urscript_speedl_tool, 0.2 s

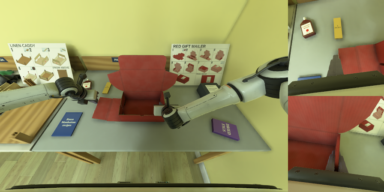R 117 501 381, 2 65 76, 100 -1 -1, 9. L -313 492 393, -3 90 43, 100 2 3, 0. Base. Head 0 48. Camera 527, 0 74 67, 100 0 0

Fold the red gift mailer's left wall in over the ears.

speedl(in_tool([0.000, 0.000, 0.000, 0.00, 0.00, 0.00]), a=5) # right
rq_move(255) # right
speedl(in_tool([0.056, 0.053, -0.121, 0.00, 0.31, -0.09]), a=5) # left
rq_move(255) # left
set_base([0.000, 0.000, 0.00])
set_head([0.00, 0.00])
